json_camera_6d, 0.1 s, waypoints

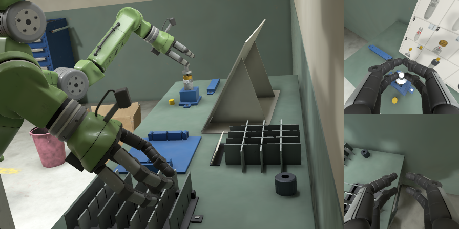R -20 105 640, 79 59 18, -2 32 -95, 17, tips 18 -16 146, 18 17 146, -18 17 146, -18 -17 146. L 56 -198 1521, 78 47 41, 32 26 -91, 0, tips 18 8 146, 18 -5 146, -18 -13 147, -18 13 147. Base. Camera 469, -12 -94 -32
{"right": {"position": [-0.020, 0.105, 0.640], "rotation": [0.615, -0.742, -0.266, -0.020, 0.322, -0.946], "gripper": 0.017, "thumb": [0.018, -0.016, 0.146], "index": [0.018, 0.017, 0.146], "middle": [-0.018, 0.017, 0.146], "ring": [-0.018, -0.017, 0.146]}, "left": {"position": [0.056, -0.198, 1.521], "rotation": [0.532, -0.845, -0.053, 0.325, 0.261, -0.909], "gripper": 0.000, "thumb": [0.018, 0.008, 0.146], "index": [0.018, -0.005, 0.146], "middle": [-0.018, -0.013, 0.147], "ring": [-0.018, 0.013, 0.147]}, "base": [0.000, 0.000, 0.000]}

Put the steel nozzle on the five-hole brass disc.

{"right": {"position": [-0.020, 0.106, 0.640], "rotation": [0.615, -0.742, -0.267, -0.020, 0.323, -0.946], "gripper": 0.017, "thumb": [0.018, -0.017, 0.146], "index": [0.018, 0.017, 0.146], "middle": [-0.018, 0.017, 0.146], "ring": [-0.018, -0.017, 0.146]}, "left": {"position": [0.056, -0.196, 1.522], "rotation": [0.533, -0.845, -0.052, 0.325, 0.261, -0.909], "gripper": 0.000, "thumb": [0.018, 0.005, 0.145], "index": [0.018, -0.001, 0.145], "middle": [-0.018, -0.007, 0.145], "ring": [-0.018, 0.008, 0.145]}, "base": [0.000, 0.000, 0.000]}
